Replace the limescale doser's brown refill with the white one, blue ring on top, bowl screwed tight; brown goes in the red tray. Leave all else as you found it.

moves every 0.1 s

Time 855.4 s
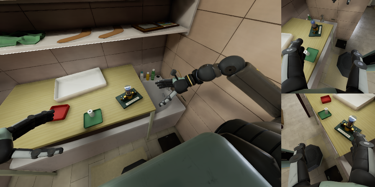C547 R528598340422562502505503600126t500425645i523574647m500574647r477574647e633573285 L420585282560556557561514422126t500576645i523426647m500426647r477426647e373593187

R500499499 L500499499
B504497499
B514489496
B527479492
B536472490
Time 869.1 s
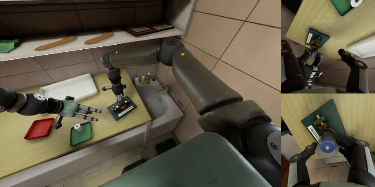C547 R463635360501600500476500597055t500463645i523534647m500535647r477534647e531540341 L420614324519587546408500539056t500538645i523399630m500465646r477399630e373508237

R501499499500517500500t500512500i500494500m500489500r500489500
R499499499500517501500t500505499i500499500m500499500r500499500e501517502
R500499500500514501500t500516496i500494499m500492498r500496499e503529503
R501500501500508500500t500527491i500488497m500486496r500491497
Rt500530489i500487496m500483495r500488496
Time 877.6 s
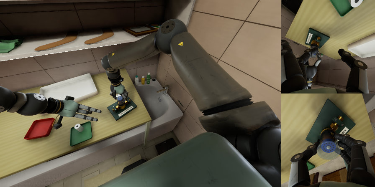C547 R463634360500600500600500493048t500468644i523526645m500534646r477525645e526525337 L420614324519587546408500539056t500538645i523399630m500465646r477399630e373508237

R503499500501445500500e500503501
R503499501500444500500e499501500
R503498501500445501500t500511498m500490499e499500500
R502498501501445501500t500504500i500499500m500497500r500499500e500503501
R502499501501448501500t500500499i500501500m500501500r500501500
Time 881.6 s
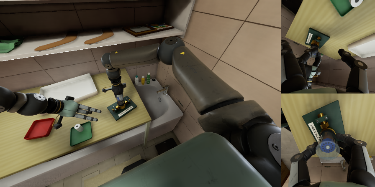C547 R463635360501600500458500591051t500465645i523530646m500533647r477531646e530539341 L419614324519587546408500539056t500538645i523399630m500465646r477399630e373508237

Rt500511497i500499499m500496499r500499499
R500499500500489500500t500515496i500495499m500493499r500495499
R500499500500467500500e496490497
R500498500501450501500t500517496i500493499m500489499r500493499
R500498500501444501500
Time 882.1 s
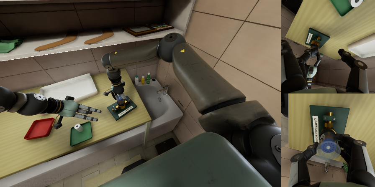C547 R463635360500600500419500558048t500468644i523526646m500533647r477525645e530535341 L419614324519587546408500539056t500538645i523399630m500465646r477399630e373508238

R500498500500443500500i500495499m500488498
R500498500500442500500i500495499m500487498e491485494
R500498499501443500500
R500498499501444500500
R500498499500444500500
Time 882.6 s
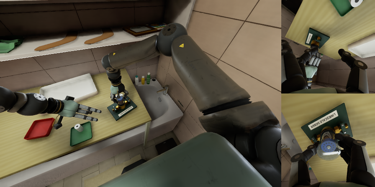C547 R463635360500600500409500458048t500468644i523526646m500533647r477524645e527528338 L420614324519587546408500539056t500538645i523399630m500465646r477399630e373508237

R501498499500444500500
R501498499500444500500e497498498
R501498498501444500500e499504501
R502498498501445500500
R502498499501445500500e497500499
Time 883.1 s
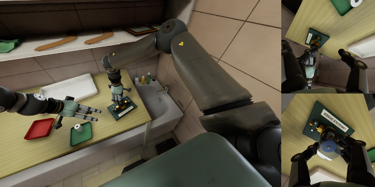C547 R463634360500600500491500400048t500468644i523526646m500534647r477524645e526525336 L420614324519587546408500539056t500538645i523399630m500465646r477399630e373508237

R502497499501444500500e499504501
R503497499501444500500e499503501
R503498499501445500500e497500499
R503497499501444500500e498500499
R503497500501444500500e498500499
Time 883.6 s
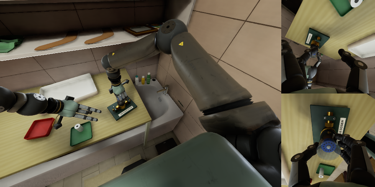C547 R463634359500600499582499442048t500468645i523526646m500533647r477524645e527525337 L420614324519587546408500539056t500538645i523399630m500465646r477399630e373508237

R503497500501444500500e498501500
R503497501501444500500e500500500
R503497501501445501500e499500500
R503497501501445501500e499498499
R503497502501445501500e499501500
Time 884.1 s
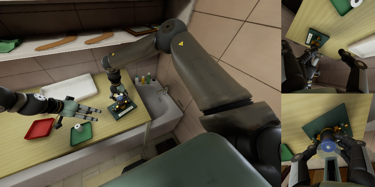C547 R463634359500600500591500541048t500468645i523526646m500533647r477524645e526525337 L420614324519587546408500539056t500538645i523399630m500465646r477399630e373508238

R502497502501444500500e500503501
R502496502501444501500
R502497502500455501500
R501497502500477500500
R501498500500493500500
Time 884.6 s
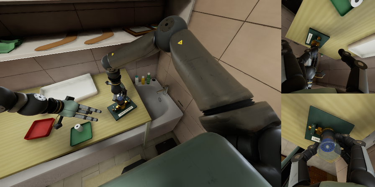C547 R463634360501600500540500592048t500468644i523526646m500534647r477524645e525523336 L420614324519587546408500539056t500538645i523399630m500465646r477399630e373508238

R501499499
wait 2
R502499499
Rt500515497m500486497
R502498499
hold
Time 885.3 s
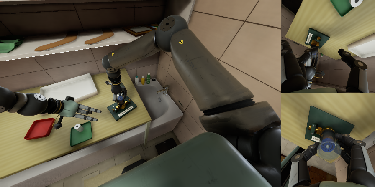C547 R463634360500600500540500592048t500468645i523526646m500534647r477524645e525523336 L420614324519587546408500539056t500538645i523399630m500465646r477399630e373508237

hold
hold
R501494499
R501487499
R502480499
R502476499
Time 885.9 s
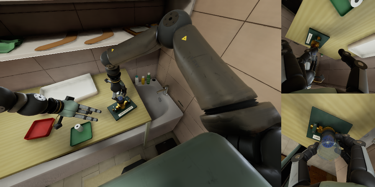C547 R463627360500600500540500592048t500468645i523526646m500534647r477524645e527520335 L420614324519587546408500539056t500538645i523399630m500465646r477399630e373508237

R502474499
R501473499
R501474499
R500476500501500501500
R494480507503500503500
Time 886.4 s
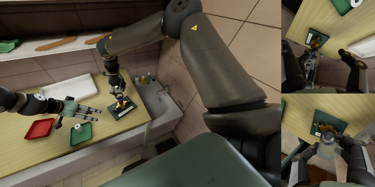C547 R463614360499600501540500592048t500468645i523526646m500534647r477524645e529512332 L420614324519587546408500539056t500538645i523399630m500465646r477399630e373508238

R487484515504500505500
R478490524506500507500
R471496530508500509500
R469499532509500510500
R469499532509500511500
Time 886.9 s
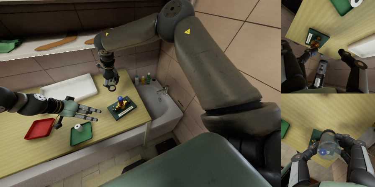C547 R448611375484598514541494591048t500468645i523526646m500534647r477524645e525514332 L420614324519587546408500539056t500538645i523399630m500465646r477399630e373508238

R469498532509500511500
R470499531509500511500
R472499529508500510500
R475499526507500509500
R482499520506500507500
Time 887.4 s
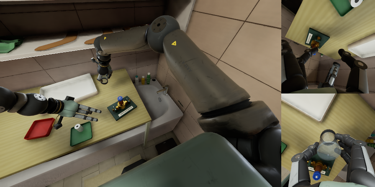C547 R433611390469591526542489590048t500468645i523526646m500534647r477524645e518523333 L420614324519587546408500539056t500538645i523399630m500465646r477399630e373508237

R489499512504500505500
R496499505
R500498501
hold
R502499499501500500500
hold
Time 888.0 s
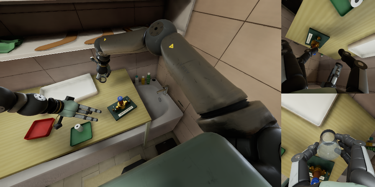C547 R429611394465589529542487590048t500468645i523526646m500534647r477524645e517525333 L420614324519587546408500539056t500538645i523399630m500465646r477399630e373508237

hold
L495498494502498499500
L486497488505495499500
L473495479508491499500
L464494473510489498500
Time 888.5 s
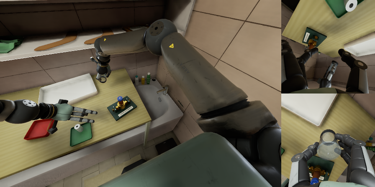C548 R429611394465589529542487590048t500468645i523526646m500534647r477524645e517525332 L413613319516583553405499532056t500538645i523399630m500465646r477399630e368512225

L465495473510489498500
L468496476510489498500e487542436
Rt500514497i500494499m500485496 L471496479509490499500
L479496484506492499500
L489497490504494499500
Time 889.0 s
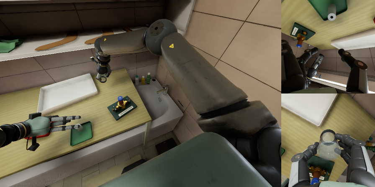C547 R429611394465589529542487590048t500468645i523526646m500533647r477524645e518525333 L396611308509572568401499514056t500538645i523399630m500465646r477399630e362539191

L494498495503496500500
L494498495503497500500e508579483
L492498492503496500500e516587487
L491499489503496499500e519562489
L491498491503496500500e514530489
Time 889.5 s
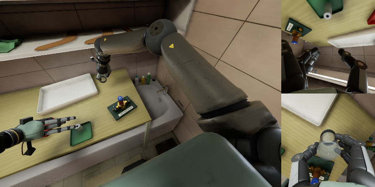C547 R429611394465589529542487590048t500468645i523526646m500533646r477524645e518525333 L392610305505568573400500507056t500538645i523399630m500465646r477399630e368577182

L500498497502497500500e503503497
L512498507500499500500e489479511
L518499513498500500500e481465521
L517499513498501500500e484469523
L514499509498501501500e489483521
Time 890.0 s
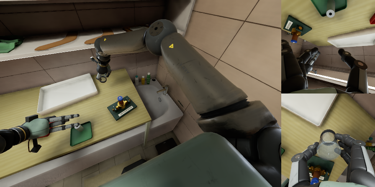C547 R429611394465589529542487590048t500468645i523526646m500533646r477524645e517525333 L396610308504568573400500505056t500538645i523399630m500465646r477399630e364569187

L513500506e495502520
L513500506499501500500
L514500508498502500500
L514499509498502500500
L514499509
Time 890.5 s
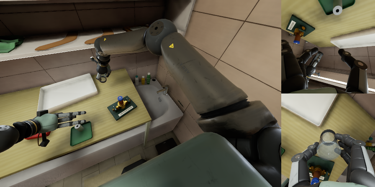C547 R429611394465589529542487590048t500468645i523526646m500533646r477524645e517525333 L403610313505570571400499508056t500538645i523399630m500465646r477399630e363576200

L516500510498501500500
L528500518496503501500
L540500528495504501500e508514574
L546500533494505501500e508497577
L545500533494505501500e510484571
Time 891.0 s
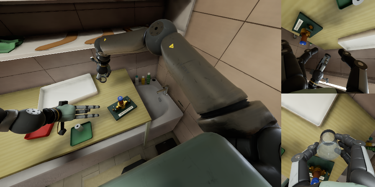C547 R429611394465589529542487590048t500468645i523526646m500533646r477524645e517525333 L419611325509575566401499514056t500538645i523399630m500465646r477399630e366583230

L546500532494505501500e514478567
L546499531495505501500e519474562
L547500532495505501500e523470559
L546501532494505501500e524467553
L546500533494505501500e530464551
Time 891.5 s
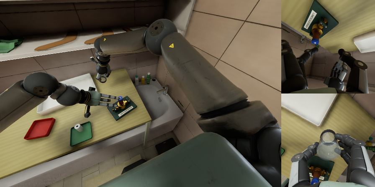C547 R429611394465589529542487590048t500468645i523526646m500533646r477524645e517525333 L441612341512581557402499522056t500538645i523399630m500465646r477399630e376568263

L545501532495505501500e532465544
L543506530495505501500e532468538
L536511525496504500500e533484530
L523516515498502500500e520501517
L510517505
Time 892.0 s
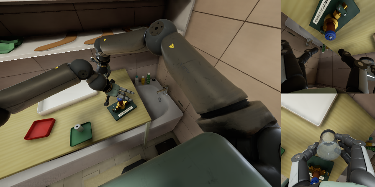C548 R429611394465589529542487590048t500468645i523526646m500533646r477524645e517525332 L462617358515586548404500530056t500538645i523399630m500465646r477399630e392556281

L502511500
hold
hold
hold
hold
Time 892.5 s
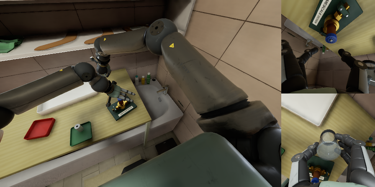C547 R429610394465589529542487590048t500468645i523526646m500533646r477524645e517524332 L463620358515586548405500530056t500538645i523399630m500465646r477399630e392557282

hold
L501499498
L501498498
hold
hold
hold
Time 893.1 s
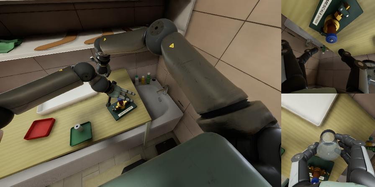C547 R429611394465589529542487590048t500468645i523526646m500533646r477524645e517524332 L463620358515586548405500530056t500538645i523399630m500465646r477399630e392557282

L500505499499501500500t500497500m500502500
L498511500i500499499m500505500r500499499
L496518501t500499500m500501500
L496522501t500498500m500503500
L498524500t500499500i500498498m500499500r500498498
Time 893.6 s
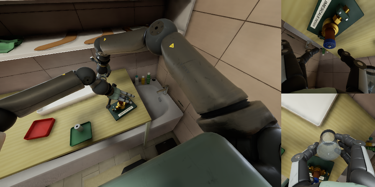C547 R429611394465589529542487590048t500468645i523526646m500533646r477524645e517524332 L462627358516587547405500531051t500536645i523399631m500467646r477399631e392562281

L499522499
L500517499i500497497r500497497
L501513499t500498500i500498498m500502500r500498498
L501508498t500495500m500505500
L501503499t500492500m500509500
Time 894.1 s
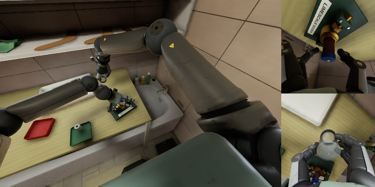C547 R429611394465589529542487590048t500468645i523526646m500533646r477524645e517524332 L462636358516587547405500531048t500534645i523400632m500469646r477400632e392567280

Lt500489500m500511500
Lt500488500m500511500
L501499499t500497499m500503499
Lt500495498i500500499m500508497r500500499
L501498499t500492497i500503502m500514495r500503502
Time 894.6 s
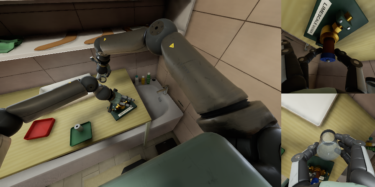C547 R429611394465589529542487590048t500468645i523526646m500533646r477524645e517524332 L462637359516587547405500531029t500525645i523401632m500478646r477401632e392567280

L500492499t500490497i500505504m500515495r500505504
L500484499i500505504r500505504
L501479499i500503502m500514496r500503502
L501476498i500502502r500502502
L501474499t500490497i500502501r500502501
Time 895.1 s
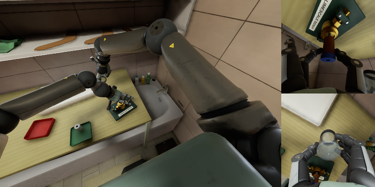C547 R429611394465589529542487590048t500468645i523526646m500533646r477524645e517524332 L462629358516587547405500531027t500524644i523409639m500480646r477409639e392563280

L501473499
L501474499
L499474498
L487478494499497500500e494480496
L473482489499493500500e483475488
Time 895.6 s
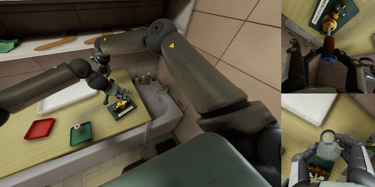C548 R429611394465589529542487590048t500468645i523526646m500533646r477524645e517524332 L459616358515587547404500529027t500524644i523415643m500479646r477415643e390554280

L460488485500491500500e475482479
L452494482500489500500e472488473
L448499480500488501500e472489470
L449503481500488501500e474495468
L450506481500489500500e476501469
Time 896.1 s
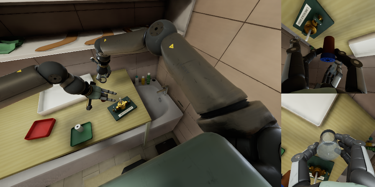C547 R429612394465589529542487590048t500468645i523526646m500533646r477524645e517525333 L437614350506587549401500511027t500524644i523415643m500479646r477415643e376548265

L450508481499489500500
L449508482500488500500
Ri500494498r500498500 L450512481500488501500
L451512481500488501500
L451511482500488501500
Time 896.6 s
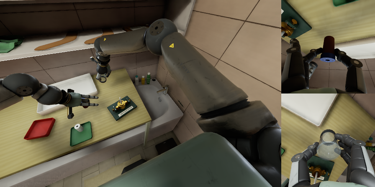C547 R429611394465589529542487590048t500468645i523526646m500533646r477524645e517524333 L406619339493587549401500487027t500524644i523415643m500479646r477415643e365551246

L451511482500488500500e487503469
L451511483500489500500e489505469
L451512483500489501500e491509471
L449512482500488501500
L450512482500488500500
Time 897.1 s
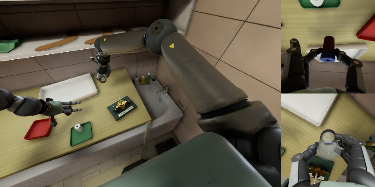C547 R429611394465589529542487590048t500468645i523526646m500533646r477524645e517525333 L380626330484587547405500468027t500524644i523415643m500479646r477415643e360554229

L451511482500488500500
L452511482500489501500
L450511482500489501500
L451511482501488501500
L451511482501488501500
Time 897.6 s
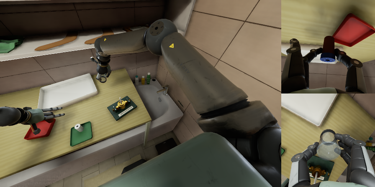C547 R429611394465589529542487590048t500468645i523526646m500533646r477524645e518525333 L349634319473587542416500446027t500524644i523415643m500479646r477415643e358556217

L454511483500489500500e499499492
L457510484500490500500
L467506488500492501500
L479504491500495501500
L491501496
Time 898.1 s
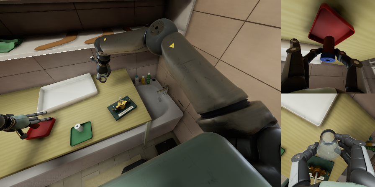C547 R429610394465589529542487590048t500468645i523526646m500533646r477524645e518524333 L329638312466587537426500433027t500524644i523415643m500479646r477415643e359556213

L498499498500499500500
hold
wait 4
L502498500
Lt500491498m500515495
L502498500
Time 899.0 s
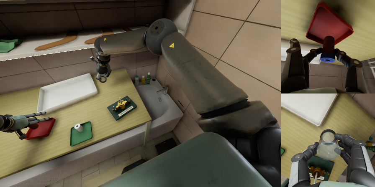C547 R429610394465589529542487590048t500468645i523526646m500533646r477524645e518524333 L328639312466587537426500433027t500524644i523415643m500479646r477415643e358556213

hold
hold
L506501503
L511505508
L515509511
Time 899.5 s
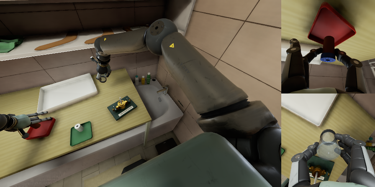C547 R429610394465589529542487590048t500468645i523526646m500533646r477524645e518524333 L330639313466587537426500433027t500524645i523415643m500480646r477415643e359557215

L514512511
L510516508
L504517502
L501514499
L501510498
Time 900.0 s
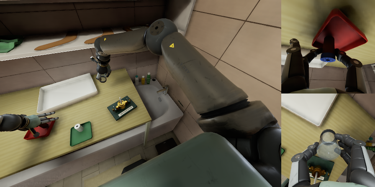C547 R429610394465589529542487590048t500468645i523526646m500533646r477524645e518524333 L334649317466587536426500433027t500524645i523415643m500480646r477415643e359560219

L502506499
L502504500t500493498i500497498m500511496r500497498
Lt500498499i500499499m500504499r500499499
Lt500501500i500499500m500499500r500499500
L501499499
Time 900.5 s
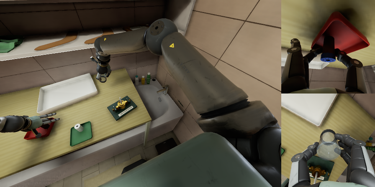C547 R429610394465589529542487590048t500468645i523526646m500533646r477524645e518524333 L334651317466587537426500433029t500525645i523417644m500479646r477417644e359561220

Lt500501500i500498499m500499500r500498499
Lt500501500m500499500
L501499499t500503500i500498499m500496500r500498499
Lt500507500i500493495m500492500r500493495
Lt500506500i500489493r500489493
Lt500504500i500493495r500493495
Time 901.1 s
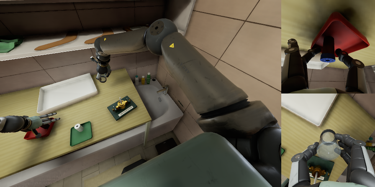C547 R429610394465589529542487590048t500468645i523526646m500533646r477524645e518524333 L334651317466587537426500433042t500531645i523411640m500471646r477411640e359561220

Li500490492r500490492
Li500492494r500492494
Li500492493r500492493
hold
hold
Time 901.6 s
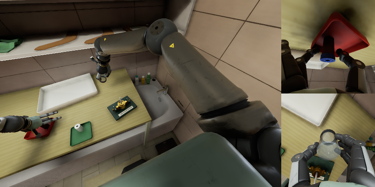C547 R429610394465589529542487590048t500468645i523526646m500533646r477524645e518524333 L334651317466587537426500433045t500532645i523399631m500470646r477399631e359561220

L501494499t500504500m500496500
L501488499t500506500m500494500
L502481499t500505500m500495500
L502477500
L501474500
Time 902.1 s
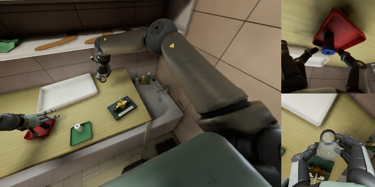C547 R429610394465589529542487590048t500468645i523526646m500533646r477524645e518524333 L334644317466587537426500433055t500537645i523398629m500465646r477398629e359559218

L503475499
L514477499500502500500
L526481498500504500500
L539488498500506500500e499494499
L548494498500507500500
